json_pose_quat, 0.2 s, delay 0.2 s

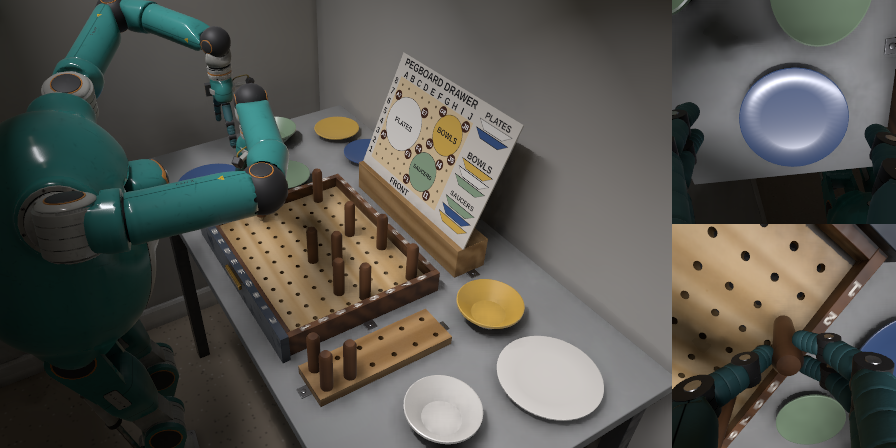R 398 80 126, -2 4 -100, -75 66 4, 15, tips 0 -16 145, 12 14 147, -12 18 147. L 374 316 166, 0 0 -100, 0 -100 0, 126, tips 0 75 145, 12 -74 147, -12 -74 147. Base. Camera 199 -1130 974, 24 74 -62, 95 -32 -2
{"right": {"position": [0.398, 0.080, 0.126], "rotation": [0.002, -0.410, 0.912, 0.023], "gripper": 0.015, "thumb": [0.000, -0.016, 0.145], "index": [0.012, 0.014, 0.147], "middle": [-0.012, 0.018, 0.147]}, "left": {"position": [0.374, 0.316, 0.166], "rotation": [0.001, -1.000, -0.001, -0.001], "gripper": 0.126, "thumb": [0.000, 0.075, 0.145], "index": [0.012, -0.074, 0.147], "middle": [-0.012, -0.074, 0.147]}, "base": [0.000, 0.000, 0.000]}

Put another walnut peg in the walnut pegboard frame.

{"right": {"position": [0.398, 0.080, 0.117], "gripper": 0.000, "thumb": [0.000, -0.002, 0.140], "index": [0.012, 0.004, 0.143], "middle": [-0.012, 0.006, 0.143]}}
